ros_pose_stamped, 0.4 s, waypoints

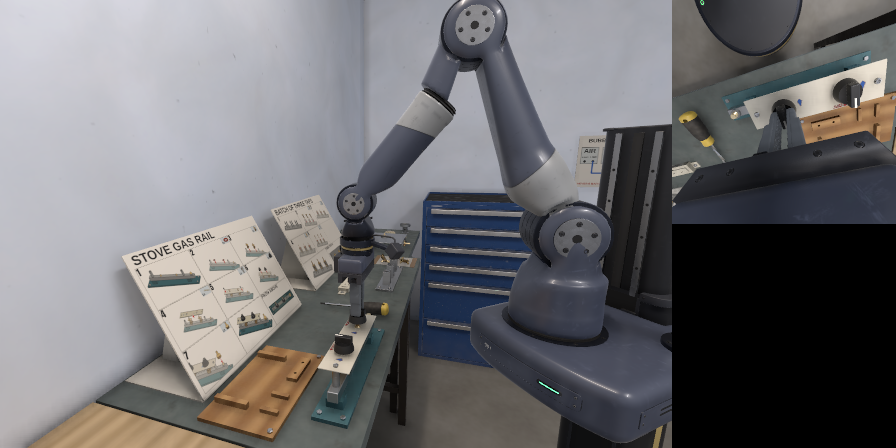R 355 -207 124, 1 0 -100, 65 76 0, 11. Base. Camera 631 390 438, -36 -91 -20, -93 37 -2
pose: {position: {x: 0.3550, y: -0.2070, z: 0.1240}, orientation: {x: 0.345, y: 0.939, z: 0.001, w: 0.003}}
gripper: {position: 0.0108}
base: {forward: 0.0000, left: 0.0000, turn_left: 0.000}

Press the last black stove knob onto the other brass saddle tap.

pose: {position: {x: 0.3545, y: -0.2074, z: 0.1148}, orientation: {x: 0.345, y: 0.939, z: 0.001, w: 0.003}}
gripper: {position: 0.0000}
base: {forward: 0.0000, left: -0.0002, turn_left: 0.000}
